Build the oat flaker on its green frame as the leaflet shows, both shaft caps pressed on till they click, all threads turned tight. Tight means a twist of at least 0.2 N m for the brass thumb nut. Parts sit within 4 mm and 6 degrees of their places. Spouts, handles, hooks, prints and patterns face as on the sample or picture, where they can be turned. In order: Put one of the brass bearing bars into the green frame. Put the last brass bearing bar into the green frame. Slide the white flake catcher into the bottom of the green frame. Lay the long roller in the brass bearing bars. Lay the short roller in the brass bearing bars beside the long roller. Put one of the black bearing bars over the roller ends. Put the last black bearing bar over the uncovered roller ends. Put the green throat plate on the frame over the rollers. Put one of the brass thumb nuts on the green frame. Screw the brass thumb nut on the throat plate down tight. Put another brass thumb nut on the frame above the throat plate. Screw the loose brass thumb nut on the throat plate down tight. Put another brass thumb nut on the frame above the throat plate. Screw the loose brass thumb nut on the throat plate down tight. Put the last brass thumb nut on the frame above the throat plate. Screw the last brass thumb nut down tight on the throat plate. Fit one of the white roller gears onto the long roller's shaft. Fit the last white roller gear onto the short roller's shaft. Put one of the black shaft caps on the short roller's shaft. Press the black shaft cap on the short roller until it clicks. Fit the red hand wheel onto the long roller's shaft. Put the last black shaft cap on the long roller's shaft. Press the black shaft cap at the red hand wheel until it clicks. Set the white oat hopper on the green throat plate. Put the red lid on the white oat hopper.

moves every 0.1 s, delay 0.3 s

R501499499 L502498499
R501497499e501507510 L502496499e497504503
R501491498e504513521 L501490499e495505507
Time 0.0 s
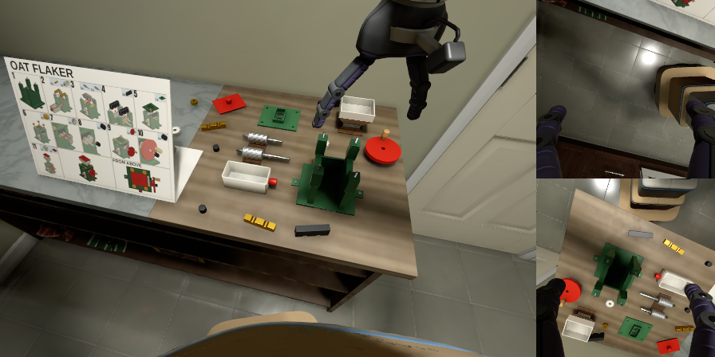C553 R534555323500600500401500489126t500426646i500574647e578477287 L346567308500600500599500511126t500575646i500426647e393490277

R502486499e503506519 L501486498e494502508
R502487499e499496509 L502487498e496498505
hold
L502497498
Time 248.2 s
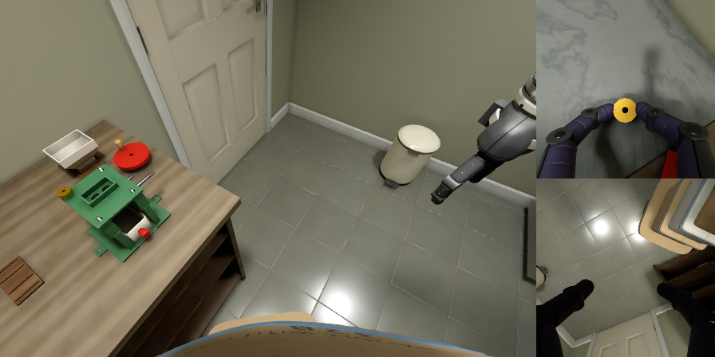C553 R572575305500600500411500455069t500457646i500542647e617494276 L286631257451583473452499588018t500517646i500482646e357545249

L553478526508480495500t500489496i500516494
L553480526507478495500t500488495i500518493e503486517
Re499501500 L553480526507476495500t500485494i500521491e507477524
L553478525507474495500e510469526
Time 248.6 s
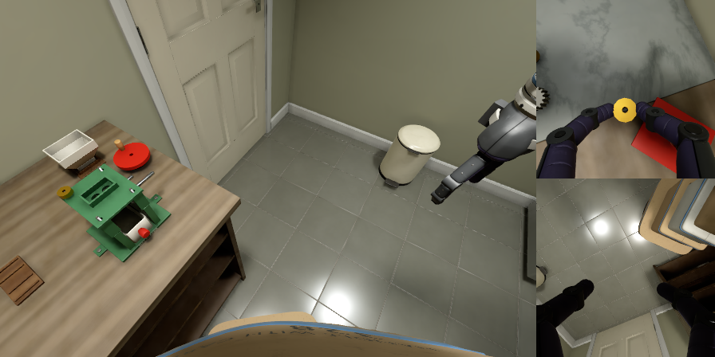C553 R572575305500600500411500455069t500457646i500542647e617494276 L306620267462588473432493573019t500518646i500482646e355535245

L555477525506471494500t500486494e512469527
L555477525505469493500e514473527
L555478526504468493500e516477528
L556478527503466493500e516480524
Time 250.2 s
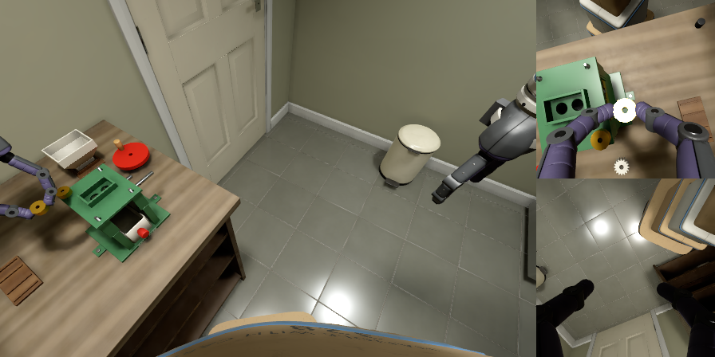C553 R572574305500600500411500455069t500457646i500542647e616493276 L395591310536590474432506427018t500517646i500482646e375509274

L545501520495487495500
L531507514497492497500
L518510507499495498500
L507506502t500487495i500519492
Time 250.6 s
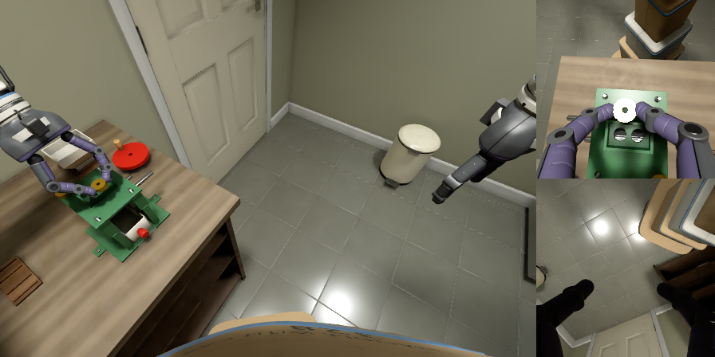C553 R572574305500600500411500455069t500457646i500542647e616493276 L418590321548584476454501411018t500517646i500482646e382514282

Lt500492497i500512496
Lt500495498i500509497
hold
Lt500494498
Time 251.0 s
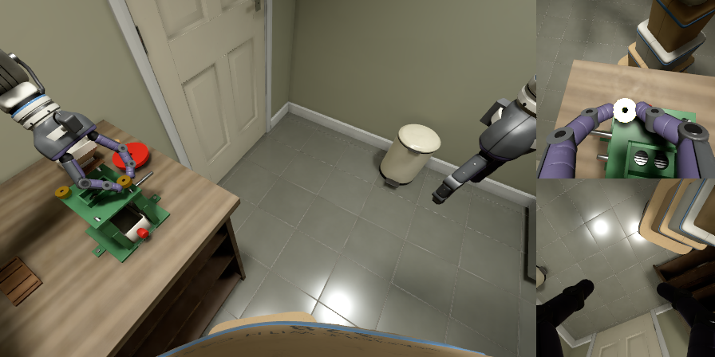C553 R572574304500600500411500455069t500457646i500542647e616493275 L425593324551583477460500408019t500517646i500482646e384519285

Li500508497
L499499498
hold
L499499498
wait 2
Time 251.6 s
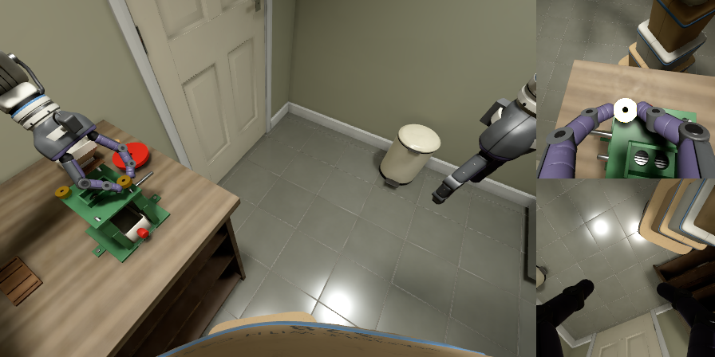C553 R572574305500600500411500455069t500457646i500542647e616493276 L424593324552583478460500408020t500518646i500482646e384519285

L501504498498500501500
L502508498497500502500
L502508498497500502500
L501505498
L500503498
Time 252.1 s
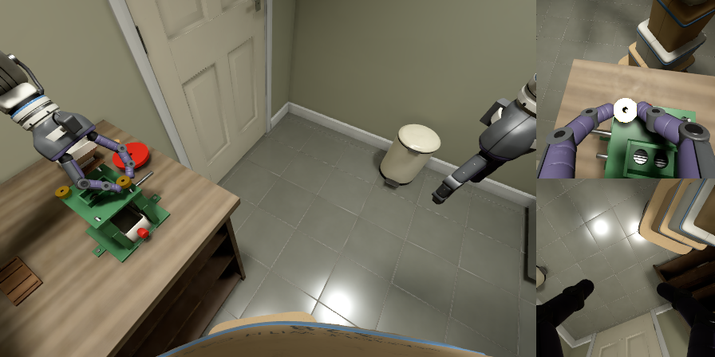C553 R572574305500600500411500455069t500457646i500542647e616493276 L424595324551583476460498408020t500518646i500482646e386520287

L500503498
L499505498t500492497i500511497
L499506498t500490497i500513496
Lt500492497i500511497
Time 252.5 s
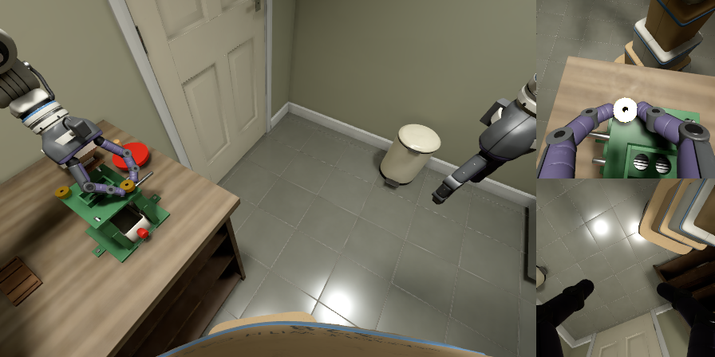C553 R572574304500600500411500455069t500457646i500542647e616493275 L425597324550583474460496408020t500518646i500482646e387521287

Li500508497
Lt500490497i500510497
Lt500489496i500513496
Lt500486495i500516494
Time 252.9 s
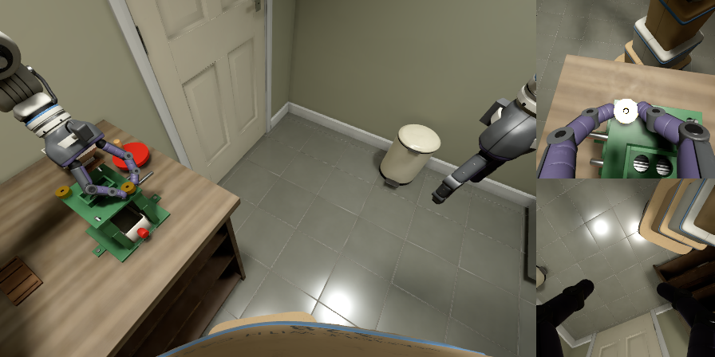C553 R572574305500600500411500455069t500457646i500542647e616493276 L425599324550583474460496408019t500519646i500483646e387522288

L500496499t500485494i500518493
L500492499t500484494i500519493
L501490499t500487495i500516494
L501488498t500485494i500518493
L501489498t500484493i500519491
Lt500487495i500516494
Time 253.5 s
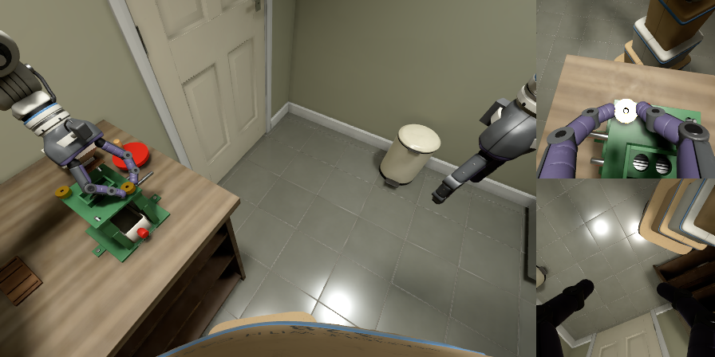C553 R572574305500600500411500455069t500457646i500542647e616493275 L425598324550583474460496408019t500518646i500483646e387521287

Lt500492497i500510496
Lt500494498i500508497
hold
L500500498501500499500
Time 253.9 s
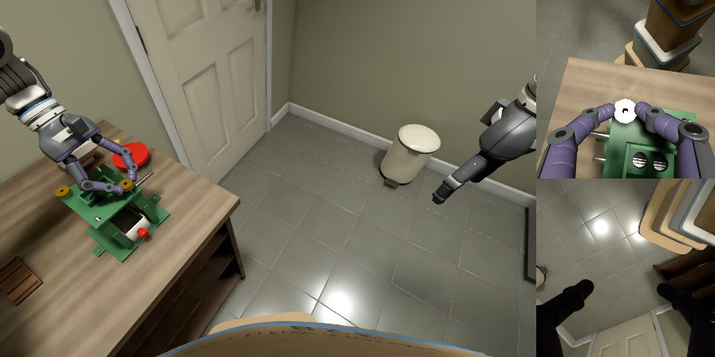C553 R572574305500600500411500455069t500457646i500542647e616493276 L425595324550583475460496408018t500517646i500482646e387520287

L501500498502500498500
L501501498502500498500
L500502498
L500503498
